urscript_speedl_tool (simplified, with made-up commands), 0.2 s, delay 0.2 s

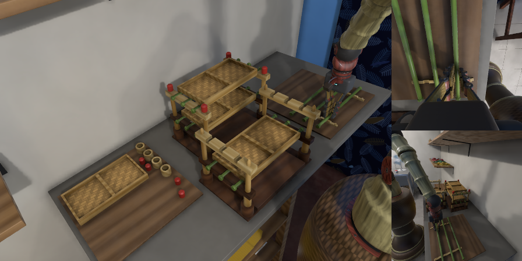R 469 777 914, 0 100 0, 67 0 -74, 11. Base. Camera 811, -7 67 74, 100 10 0

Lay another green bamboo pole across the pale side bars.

speedl(in_tool([0.001, 0.000, -0.047, -0.01, -0.01, 0.00]), a=5)
rq_move(255)
set_base([0.000, 0.000, 0.00])
